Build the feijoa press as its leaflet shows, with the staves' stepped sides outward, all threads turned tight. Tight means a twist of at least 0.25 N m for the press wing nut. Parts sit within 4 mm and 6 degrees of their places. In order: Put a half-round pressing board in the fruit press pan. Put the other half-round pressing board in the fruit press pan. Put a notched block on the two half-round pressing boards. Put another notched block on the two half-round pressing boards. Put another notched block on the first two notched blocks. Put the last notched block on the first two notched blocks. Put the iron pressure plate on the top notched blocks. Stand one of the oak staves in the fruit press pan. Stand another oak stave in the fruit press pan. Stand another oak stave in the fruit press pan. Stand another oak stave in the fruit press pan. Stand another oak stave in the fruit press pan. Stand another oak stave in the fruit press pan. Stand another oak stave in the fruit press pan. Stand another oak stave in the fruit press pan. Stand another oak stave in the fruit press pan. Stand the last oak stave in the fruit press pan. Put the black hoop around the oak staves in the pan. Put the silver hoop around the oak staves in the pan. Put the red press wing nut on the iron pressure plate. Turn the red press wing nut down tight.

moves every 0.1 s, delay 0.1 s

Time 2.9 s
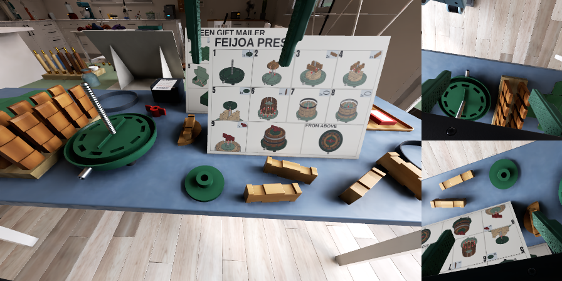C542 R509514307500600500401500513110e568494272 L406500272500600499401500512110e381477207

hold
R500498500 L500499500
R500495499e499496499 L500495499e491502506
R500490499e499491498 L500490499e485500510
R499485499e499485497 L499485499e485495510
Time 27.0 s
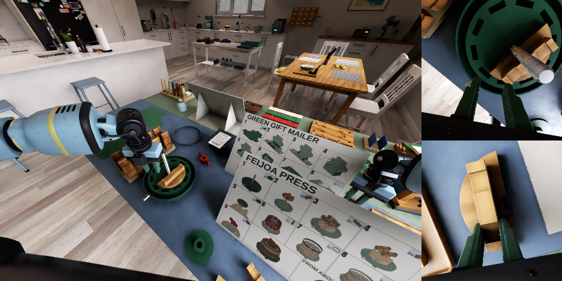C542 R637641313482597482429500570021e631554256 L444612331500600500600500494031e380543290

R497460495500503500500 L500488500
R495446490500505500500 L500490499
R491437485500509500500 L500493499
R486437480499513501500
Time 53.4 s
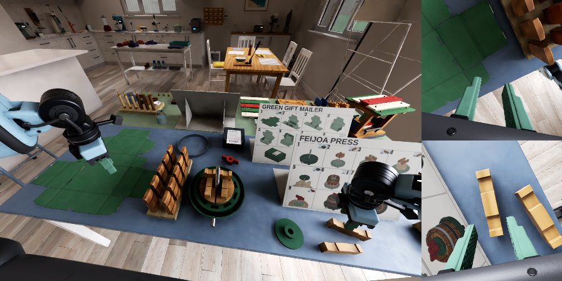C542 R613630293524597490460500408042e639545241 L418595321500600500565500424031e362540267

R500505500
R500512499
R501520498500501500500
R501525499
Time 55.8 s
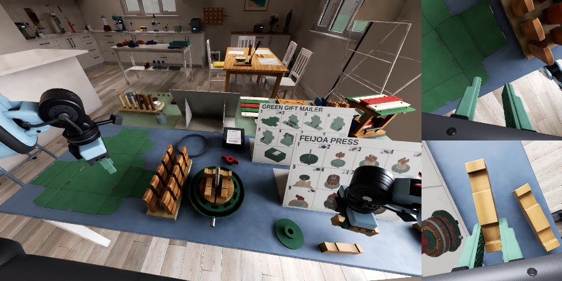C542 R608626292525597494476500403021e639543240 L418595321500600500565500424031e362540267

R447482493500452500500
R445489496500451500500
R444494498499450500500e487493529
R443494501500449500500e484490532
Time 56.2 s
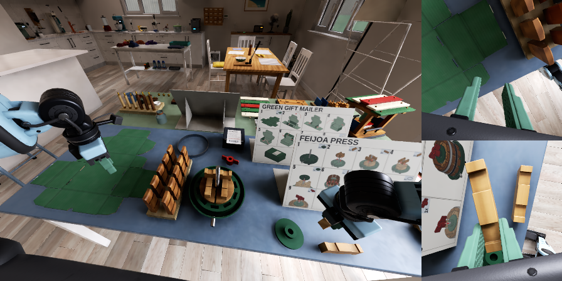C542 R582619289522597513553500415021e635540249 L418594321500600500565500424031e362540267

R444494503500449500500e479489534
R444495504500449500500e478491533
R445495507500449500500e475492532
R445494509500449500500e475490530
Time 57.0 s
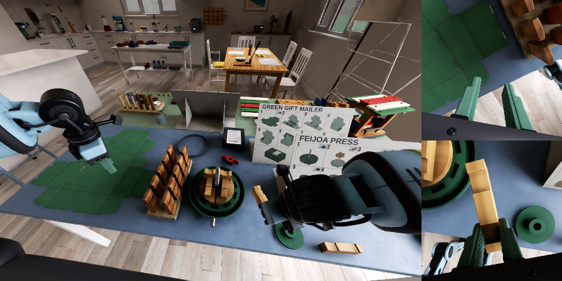C542 R538614295490597523591499542021e613531276 L418595321500600500565500424031e362540267

R452494520500453501500e467487521
R456494521500456500500e465491520
R462500526500460500500e468504519
R468509533500463501500e472517518
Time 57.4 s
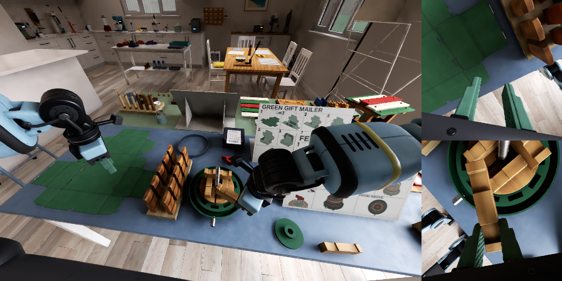C542 R518612304478597511544500590021e598529285 L418595321500600500565500424031e362540267

R480514532500474501500
R493515523
R500511513501497500500
hold
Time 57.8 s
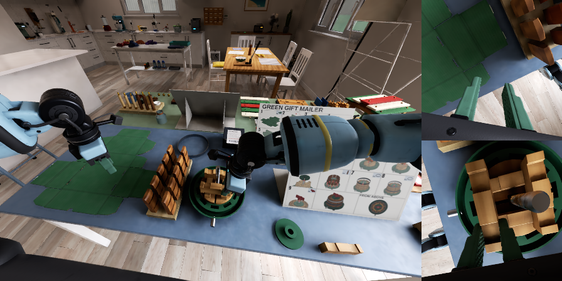C542 R511618315475597503515501599021e592535289 L418595321500600500565500424031e362540267

R501500502
hold
hold
R500501501
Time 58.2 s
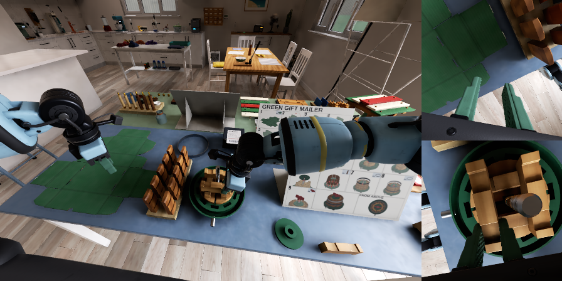C542 R511618316475597504514500599021e592536289 L418595321500600500565500424031e362540267

R501502502
R501503502
R501504502
R501505501
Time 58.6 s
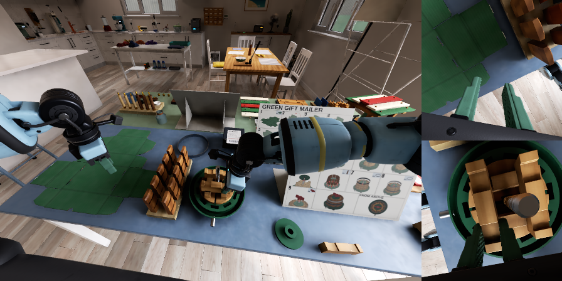C542 R511620317475597504514500599021e591536289 L418595321500600500565500424031e362540267

R500506500
R500506500
R500505500
R500503500
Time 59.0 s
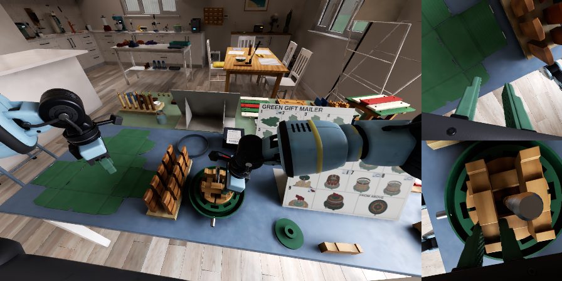C542 R511622317475597504514500599021e591538289 L418595321500600500565500424031e362540267

hold
hold
R500501500500500500510
hold
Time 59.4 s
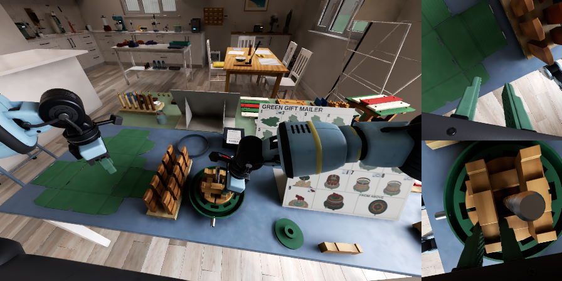C542 R511622317474597504515500599024e591538289 L418595321500600500565500424031e362540267

hold
R500500500
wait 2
R500490500
R502479500500502500500
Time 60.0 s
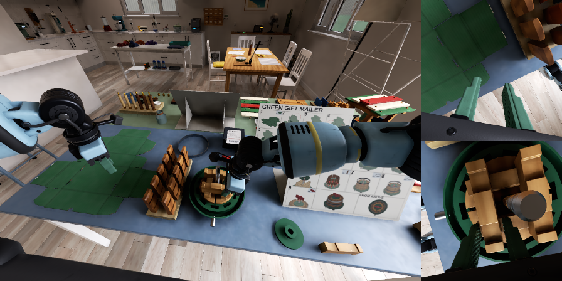C542 R511621317474597504514500599031e592538289 L418595321500600500565500424031e362540267

R512465497500512500500
R523460493500523500500e524467483
R534474490500534500500e528469479
R541495487499541500511
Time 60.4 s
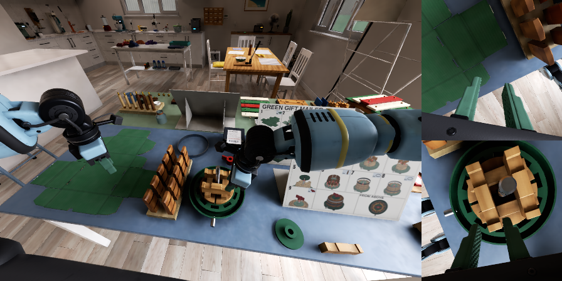C542 R518608315476596510537499593031e600526283 L418595321500600500565500424031e362540267

R545506485499545500500e534505479
R548510484500548500500e538523478
R551511482500551500500e537525476
R552511480500553500500e530516476
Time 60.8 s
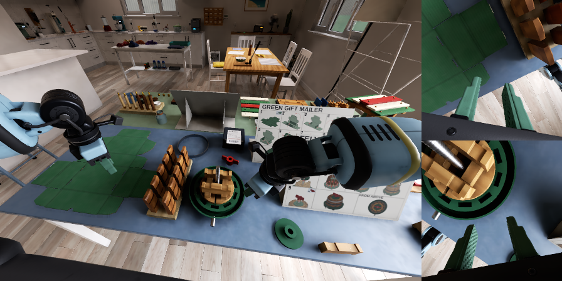C542 R538611309487597523587500549042e616532273 L418595321500600500565500424031e362540267

R553512478500554500500e527512475
R553512477500555500500e525511474
R553513474500554500500e525512472
R553512473500554500500e523513470
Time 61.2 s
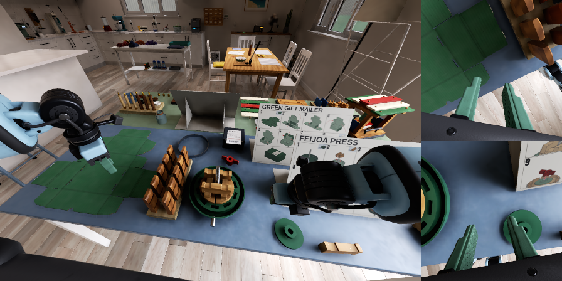C542 R560616299507597525596501471042e627538261 L418595321500600500565500424031e362540267

R553512471499555500500e521513468
R552512470499555500500e520512465
R549514469500554500500e519510463
R547516469500552500500
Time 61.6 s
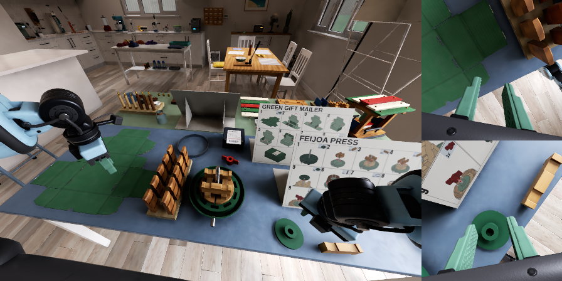C542 R583620287522597512545500411042e637542246 L418595321500600500565500424031e362540267

R538518475500542499500
R522521485499525499500
R508518494499510500500
R502509499
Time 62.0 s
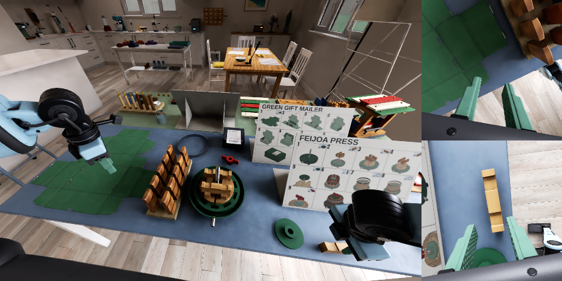C542 R596628278526597498496500400042e640547237 L418594321500600500565500424031e362540267

hold
hold
R500505499
R500512499
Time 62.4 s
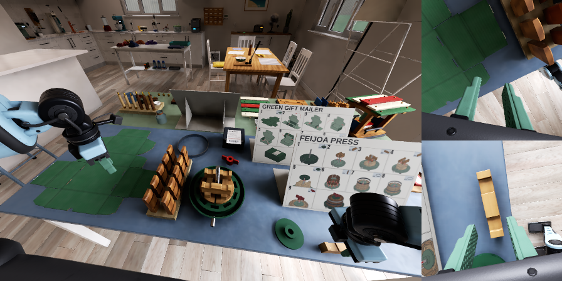C542 R596630277526597498495500400042e640547237 L418594321500600500565500424031e362540267

R500520498500501500500e498512503
R500525498e498513504
R500523499
R500516500
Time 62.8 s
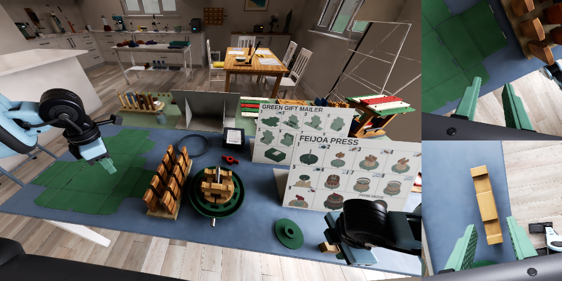C542 R596639277526597498494499400042e639552239 L418595321500600500565500424031e362540267

R500508500
hold
hold
hold
R499500500500500500467
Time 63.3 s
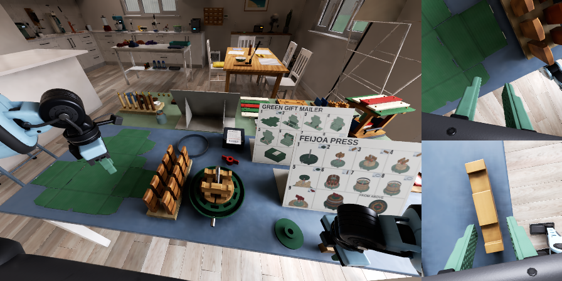C542 R596642277526597498494500400042e639553239 L418595321500600500565500424031e362540267

hold
hold
hold
hold
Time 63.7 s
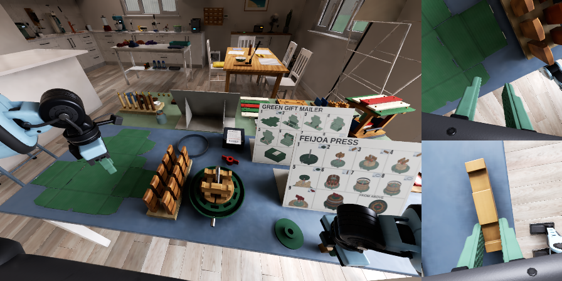C542 R596642277526597498494500400021e639553240 L418595321500600500565500424031e362540267

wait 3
R500491500
R499480501500499500500
R494465504500496500500
R486455507500492500500
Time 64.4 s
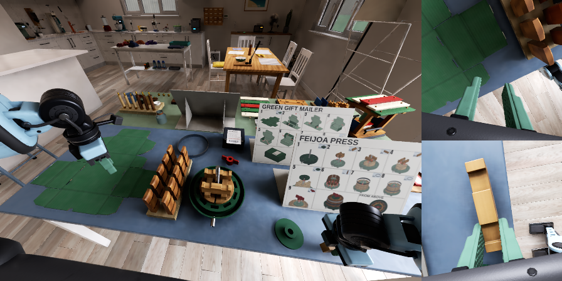C542 R596636277525597499495500400021e640550238 L418595321500600500565500424031e362540267

R473457514500485499500e494482521
R462465521500478499500
R454475526500474499500
R449483528500472500500
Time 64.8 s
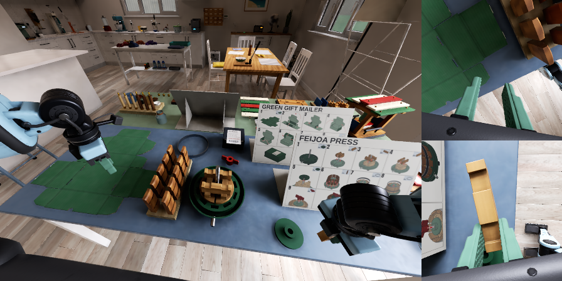C542 R580618285525596507526500403021e634544251 L418595321500600500565500424031e362540267

R448487528500471500500e468489549
R447487528500470500500e466486545
R447487528500470500500e464488540
R447487528500471501500e462491535
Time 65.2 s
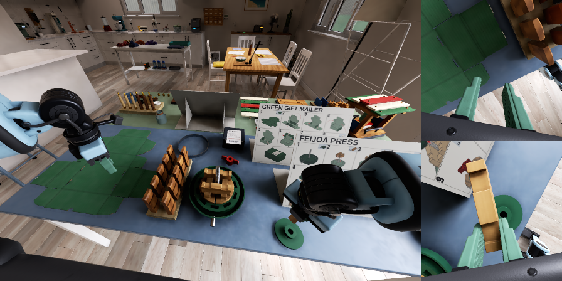C542 R558613297520597517565499424021e619539271 L418595321500600500565500424031e362540267

R447487527500471501500e462491531
R447487527500471500500
R447487527500471500500
R447488526500471501500
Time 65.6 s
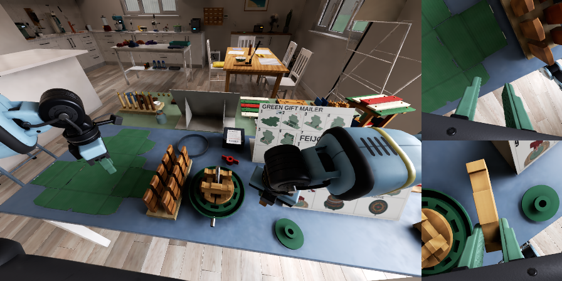C542 R535607309511597523591499458021e603536283 L418594321500600500565500424031e362540267

R448498523501476501500e462499519
R452508519501482500500
R465514512500490500500
R480514505
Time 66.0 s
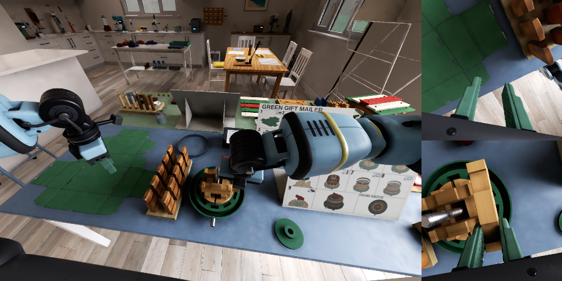C542 R515609317504597525599499485021e587537291 L418595321500600500565500424031e362540267

R492509501
hold
hold
hold
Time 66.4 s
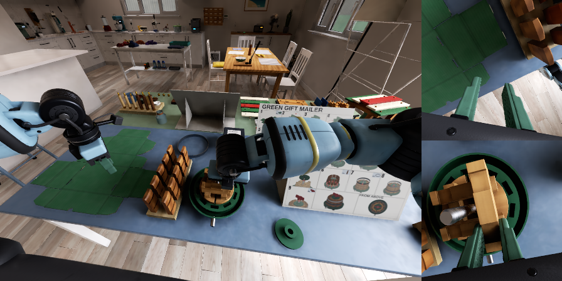C542 R513611317504597525599500485021e585539292 L418595321500600500565500424031e362540267

hold
R499501501500499500500
R498502501
R498504501501499500500
R499505500
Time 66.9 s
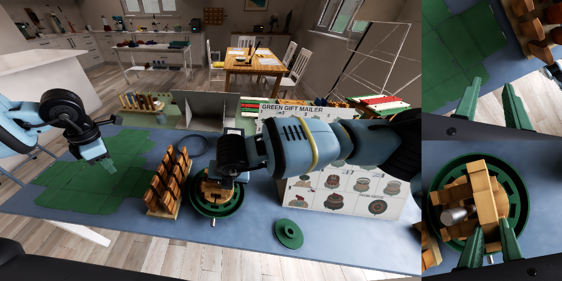C542 R512612318504597525599500486021e584540292 L418595321500600500565500424031e362540267

R500506500
R500506500
R500505500
R500504500
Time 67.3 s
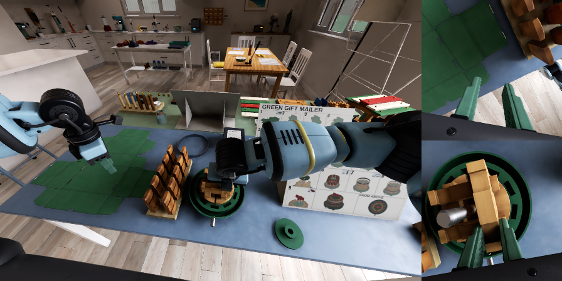C542 R512614318503597526599500486021e584541292 L418595321500600500565500424031e362540267

hold
R500502500499500500500
R500500500499500500500
hold
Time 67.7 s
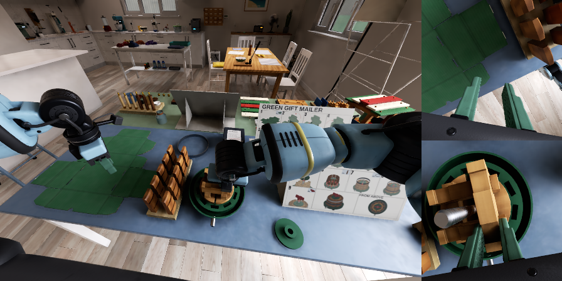C542 R512615318503596527599500486021e584541292 L418595321500600500565500424031e362540267

hold
hold
hold
hold
R500497500
